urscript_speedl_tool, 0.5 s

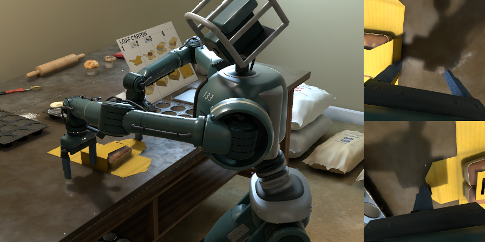R -152 824 1868, 4 100 7, -55 8 -83, 0. L -316 818 1613, 0 100 2, -55 2 -84, 104. Base. Camera 851, 0 38 93, 100 0 0

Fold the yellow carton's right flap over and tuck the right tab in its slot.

speedl(in_tool([0.001, 0.020, -0.053, 0.00, 0.00, 0.00]), a=5) # right
rq_move(255) # right
speedl(in_tool([0.000, 0.000, 0.000, 0.00, 0.00, 0.00]), a=5) # left
rq_move(14) # left
set_base([0.000, 0.000, 0.000])
